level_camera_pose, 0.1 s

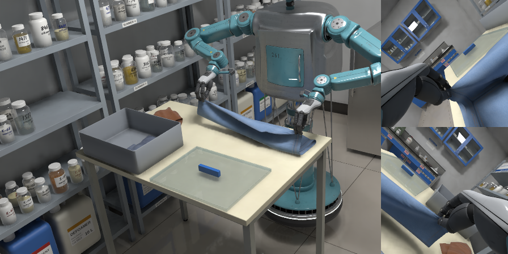R -36 819 1956, -25 92 -30, -60 -39 -70, 0, tips 15 43 122, 24 53 125, 4 52 123. L 344 858 1607, -25 92 -29, 60 39 70, 0, tips 16 -43 123, 23 -56 126, 4 -53 124. Base. Camera 953, -5 44 90, 99 12 0
R491705739475592470440461430000t500500500i500500500m500500500 L586714652475592471560539570000t500500500i500500500m500500500 B500500500

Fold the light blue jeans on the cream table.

R492705740470589466442454432000t504523489i496483492m500494497 L587715652472590467559543569000t502478489i497520491m500507496
